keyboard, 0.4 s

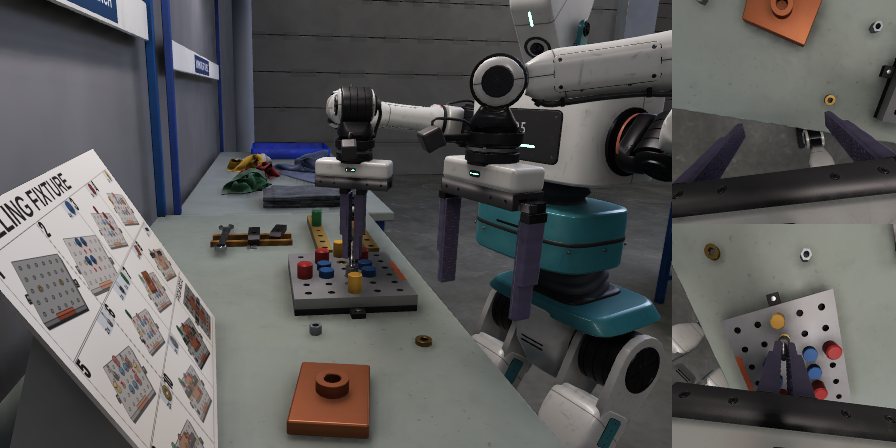R 34 279 903, 0 100 0, -96 0 29, 9. L 190 244 631, 0 100 0, -43 0 90, 128. Base. Camera 372, 0 25 97, 100 -2 0

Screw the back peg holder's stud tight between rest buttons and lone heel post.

R> a1 f3 w1 x9
